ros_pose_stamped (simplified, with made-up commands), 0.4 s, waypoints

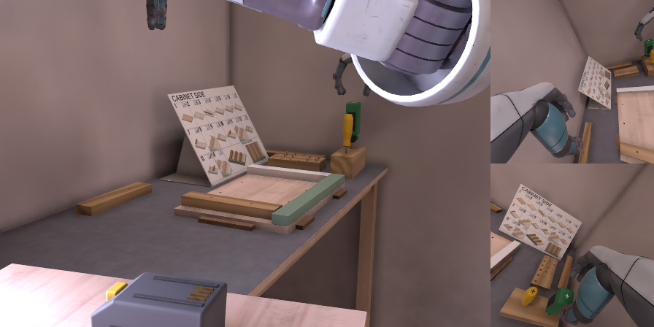R 816 -457 1118, 0 0 -100, 93 36 0, 66, tips 21 15 153, 30 101 155, 6 101 155. L 732 278 1313, 0 1 -100, -91 41 0, 46, tips 21 -25 153, 29 -91 154, 6 -92 155. Base. Camera -450 855 1259, 80 -56 -21, -57 -82 0
right_pose: {position: {x: 0.8157, y: -0.4571, z: 1.1177}, orientation: {x: 0.566, y: 0.825, z: 0.001, w: 0.001}}
right_gripper: {position: 0.0657}
right_thumb: {thumb_x: 0.0213, thumb_y: 0.0148, thumb_z: 0.1535}
right_index: {index_x: 0.0296, index_y: 0.1007, index_z: 0.1548}
right_middle: {middle_x: 0.0060, middle_y: 0.1011, middle_z: 0.1548}
left_pose: {position: {x: 0.7323, y: 0.2778, z: 1.3132}, orientation: {x: -0.545, y: 0.838, z: 0.003, w: 0.001}}
left_gripper: {position: 0.0465}
left_thumb: {thumb_x: 0.0214, thumb_y: -0.0247, thumb_z: 0.1534}
left_index: {index_x: 0.0295, index_y: -0.0914, index_z: 0.1543}
left_middle: {middle_x: 0.0063, middle_y: -0.0917, middle_z: 0.1545}
base: {forward: 0.0000, left: 0.0000, turn_left: 0.000}

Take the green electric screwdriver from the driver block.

right_pose: {position: {x: 0.8159, y: -0.4582, z: 1.0826}, orientation: {x: 0.521, y: 0.854, z: -0.003, w: 0.001}}
right_gripper: {position: 0.0662}
right_thumb: {thumb_x: 0.0215, thumb_y: 0.0148, thumb_z: 0.1535}
right_index: {index_x: 0.0295, index_y: 0.1009, index_z: 0.1548}
right_middle: {middle_x: 0.0060, middle_y: 0.1007, middle_z: 0.1548}
left_pose: {position: {x: 0.7324, y: 0.2778, z: 1.3131}, orientation: {x: -0.545, y: 0.838, z: 0.004, w: 0.000}}
left_gripper: {position: 0.0468}
left_thumb: {thumb_x: 0.0219, thumb_y: -0.0243, thumb_z: 0.1533}
base: {forward: 0.0000, left: 0.0001, turn_left: 0.000}
